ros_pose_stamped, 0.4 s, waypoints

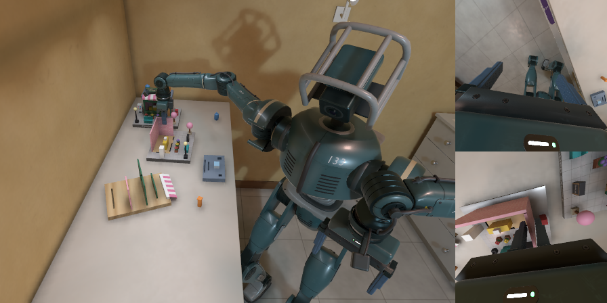R 82 -781 885, 0 0 -100, -73 -69 0, 18. L 360 211 1110, 0 0 -100, 0 -100 0, 110. Base. Camera 777 227 1624, -61 -51 -60, -68 72 7
right_pose: {position: {x: 0.0820, y: -0.7810, z: 0.8848}, orientation: {x: -0.918, y: 0.397, z: -0.001, w: 0.001}}
right_gripper: {position: 0.0181}
left_pose: {position: {x: 0.3595, y: 0.2112, z: 1.1099}, orientation: {x: 1.000, y: 0.001, z: 0.000, w: 0.000}}
left_gripper: {position: 0.1100}
base: {forward: 0.0000, left: 0.0000, turn_left: 0.000}

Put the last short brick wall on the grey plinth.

right_pose: {position: {x: 0.0825, y: -0.7801, z: 0.9043}, orientation: {x: -0.918, y: 0.397, z: -0.001, w: 0.001}}
base: {forward: -0.0001, left: -0.0001, turn_left: 0.000}
